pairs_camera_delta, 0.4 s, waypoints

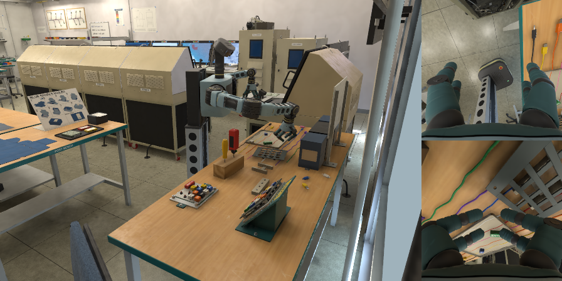R 451 3 1777, -7 85 52, -95 11 -30, 24, tips 19 -20 109, 19 20 109, -19 20 109, -19 -20 109. L 324 -328 2333, 1 94 35, 71 24 -66, 112, tips 19 66 131, 19 -66 131, -19 -66 131, -19 66 131. Base. Camera 703, -1 -94 -35

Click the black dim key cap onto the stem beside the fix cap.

R: position x=+37 y=-17 z=+120 rotation rx=+0.3 ry=-29.8 rz=-11.8 grip=+1 thumb thumb_x=+0 thumb_y=+0 thumb_z=+0 index index_x=+0 index_y=+0 index_z=+0 middle middle_x=+0 middle_y=+1 middle_z=+0 ring ring_x=+0 ring_y=+0 ring_z=+0 | L: position x=+0 y=+0 z=+0 rotation rx=-0.1 ry=+0.0 rz=+0.0 | base forward=+0 left=+1 turn_left=+0.1
